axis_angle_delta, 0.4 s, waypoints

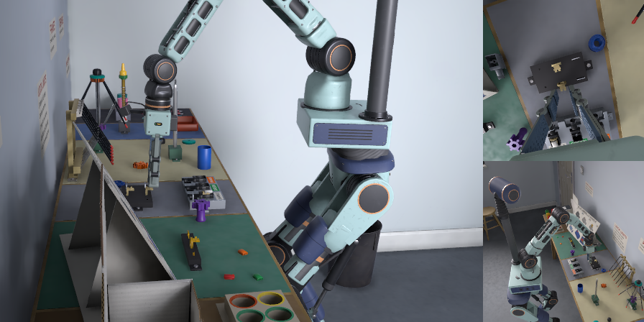R 504 219 799, 6 2 -100, 16 -99 -1, 27. Base. Camera 346 1745 1322, -4 -95 -30, -100 3 4

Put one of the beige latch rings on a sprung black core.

position: 0.0 0.0 -1.1
